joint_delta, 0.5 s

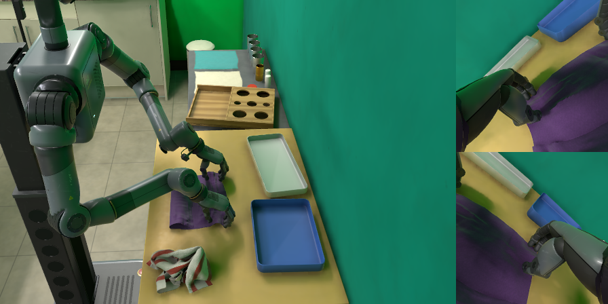R joints -4 22 -38 102 -12 -59 48, 482 -135 16, 1 0 -100, 100 -2 1, 35, tips 16 21 123, 26 73 124, 6 72 124, -15 71 121. L joints 23 41 -72 103 -3 -62 84, 481 85 16, 1 0 -100, -100 1 -1, 34, tips 16 -21 123, 26 -72 125, 6 -71 125, -15 -71 121. Torso joints 787. Base. Camera 425 -1170 1077, 7 80 -60, 100 -8 1

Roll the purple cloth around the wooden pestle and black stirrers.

R488504495502490506508489t500505501i500493501m500492501r500490500 L491502497503493501504484t501493500i499510500m500510500r500511500
